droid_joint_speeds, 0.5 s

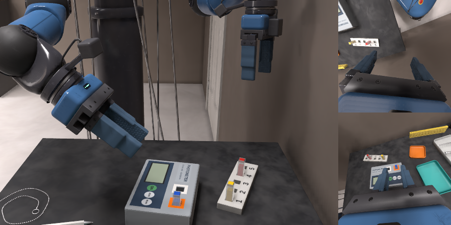R joints 16 7 84 51 -76 102, 561 -180 958, 45 66 -60, 83 -56 0, 34. L joints -8 -4 118 1 -108 40, 419 163 992, 11 -2 -99, -52 85 -8, 94. Torso joints 817. Camera 1023 -334 1214, -83 39 -39, 42 91 1

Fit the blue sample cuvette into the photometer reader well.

done
